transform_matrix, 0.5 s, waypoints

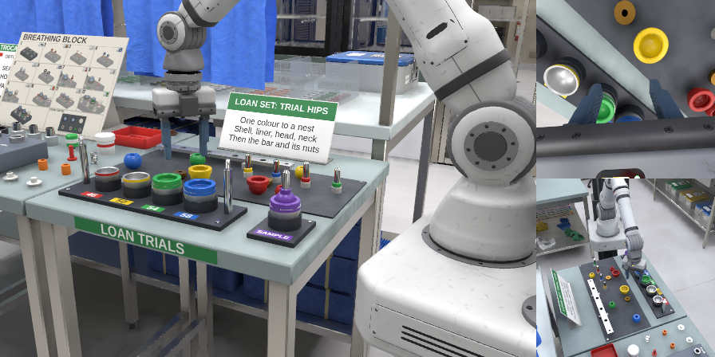R 601 72 84, 0 0 -100, -51 -86 0, 59. Camera -105 752 359, 57 -76 -32, -80 -60 2
matrix: 0.862 -0.508 0.003 0.601 -0.508 -0.862 0.002 0.072 0.002 -0.003 -1.000 0.084; gripper: 0.059

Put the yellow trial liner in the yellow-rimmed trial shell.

matrix: 0.862 -0.508 0.005 0.616 -0.508 -0.862 -0.002 0.018 0.005 -0.001 -1.000 0.059
